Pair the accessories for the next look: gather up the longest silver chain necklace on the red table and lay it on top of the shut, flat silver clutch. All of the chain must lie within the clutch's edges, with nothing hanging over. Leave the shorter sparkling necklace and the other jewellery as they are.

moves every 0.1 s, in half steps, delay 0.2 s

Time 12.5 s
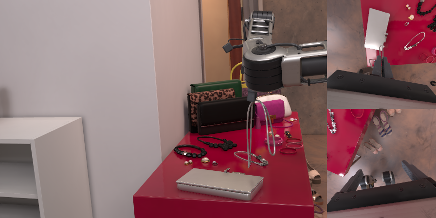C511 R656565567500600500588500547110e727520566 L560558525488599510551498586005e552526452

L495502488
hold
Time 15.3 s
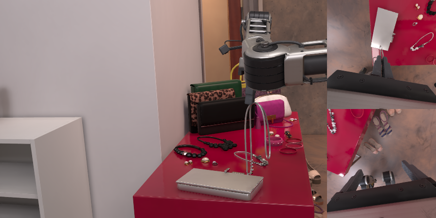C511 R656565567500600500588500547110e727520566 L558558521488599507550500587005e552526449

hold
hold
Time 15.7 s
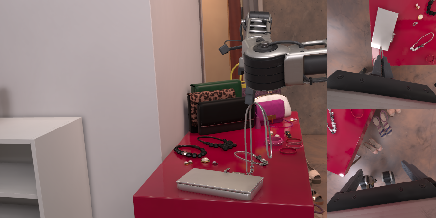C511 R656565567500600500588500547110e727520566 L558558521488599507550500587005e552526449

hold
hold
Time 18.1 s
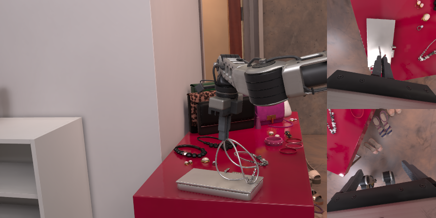C511 R656565567500600500588500547110e727520566 L538588533490599509568500573005e555536457

L448546526501526502500
L450546524501530502500
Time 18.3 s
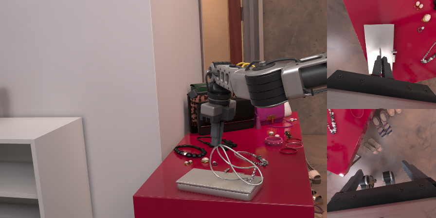C511 R656565567500600500588500547110e727520566 L532593536491599510573500568005e556538461

L453548522501534502500
L456546519504536505500
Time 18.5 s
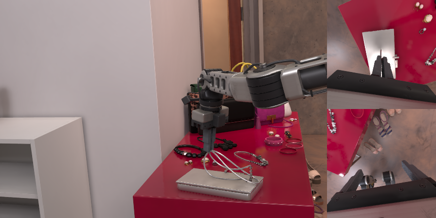C511 R656565567500600500588500547110e727520566 L527598538492599511580500560005e558539466

L464542513505536509500
L471536506508536512500
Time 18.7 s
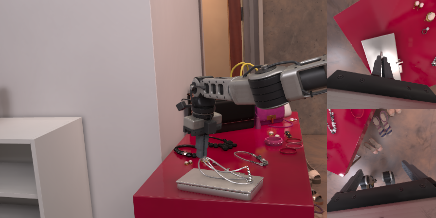C511 R656565567500600500588500547110e727520566 L522603540493599513587500550005e561540472

L476532502508536512500
L477530498508536512500
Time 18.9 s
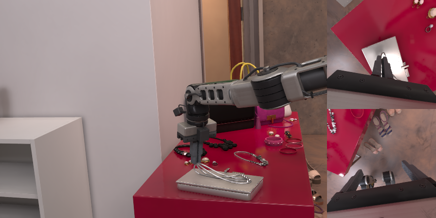C511 R656565567500600500588500547110e727520566 L519606541492599515591501541005e562541473

L482526497508534512500
L485522495505528512500
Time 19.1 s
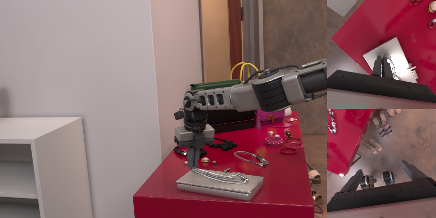C511 R656565567500600500588500547110e727520566 L516610541490598519596504529005e562543473

L493512498502516506500
L497504500500506503500
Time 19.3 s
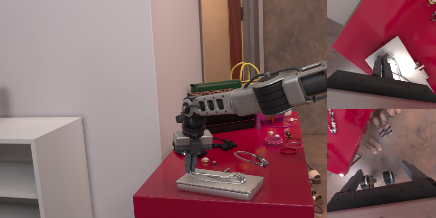C511 R656565567500600500588500547110e727520566 L514613541488597522598508517005e562544472

hold
hold
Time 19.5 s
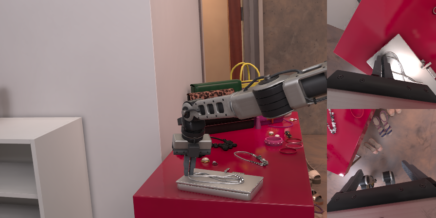C511 R656565567500600500588500547110e727520566 L513614540487596524599511510005e562545471

L500500500500500500514
hold
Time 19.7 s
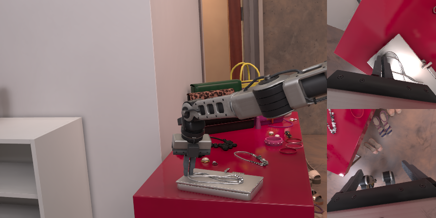C511 R656565567500600500588500547110e727520566 L513614540487596524599511509005e562545471

hold
hold
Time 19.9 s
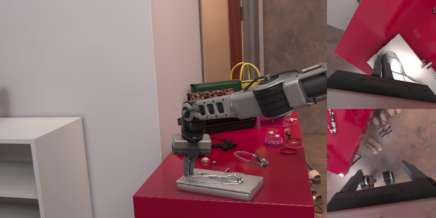C511 R656565567500600500588500547110e727520566 L513614540487596524599511509019e562545471

L501492502
L503476500
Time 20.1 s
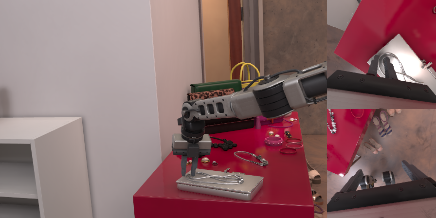C511 R656565567500600500588500547110e727520566 L513614540487596524599511509019e562545471

L507456499e479478473
L512438498500500500503
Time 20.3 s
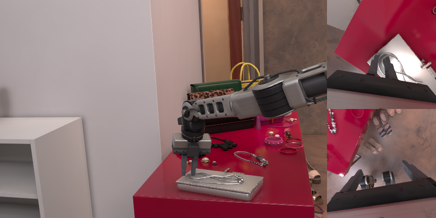C511 R656565567500600500588500547110e727520566 L513613541487596524599511509019e562545471

L517426496500500500526
L522420495
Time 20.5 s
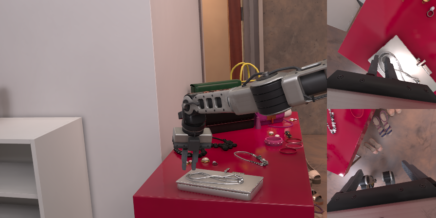C511 R656565567500600500588500547110e727520566 L514608540487596524599511509020e560543468

L525422492500500500520
L529424491
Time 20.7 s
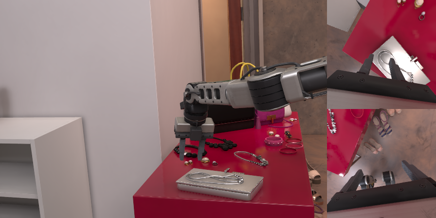C511 R656565567500600500588500547110e727520566 L517598540486596524599512509045e556539462

L528434492
L523450493
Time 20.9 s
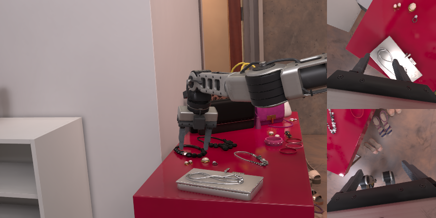C511 R656565567500600500588500547110e727520566 L520589539486596524599512509065e555536459

L516470494
L509488498
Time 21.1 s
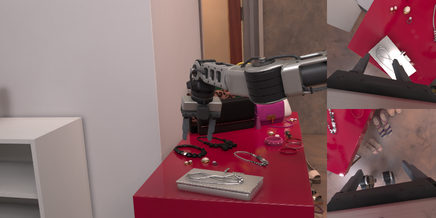C511 R656565567500600500588500547110e727520566 L522584538486596524599512509065e554534457

hold
L500500500
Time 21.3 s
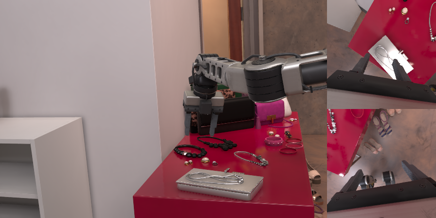C511 R656565567500600500588500547110e727520566 L523582538486596524599512509065e554533456

hold
hold
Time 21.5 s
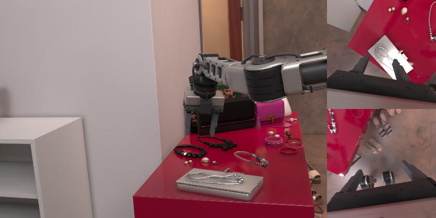C511 R656565567500600500588500547110e727520566 L523582538487596524599511509065e554533456

hold
hold
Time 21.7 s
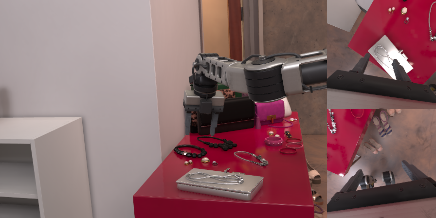C511 R656565567500600500588500547110e727520566 L523582538487596524599511509065e554533456

hold
hold
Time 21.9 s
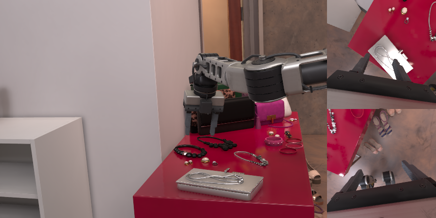C511 R656565567500600500588500547110e727520566 L523582538487596524599511509065e554533456

hold
hold
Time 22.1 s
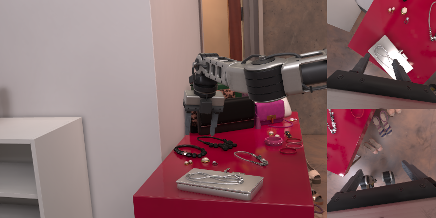C511 R656565567500600500588500547110e727520566 L523582538487596524599511509065e554533456

done
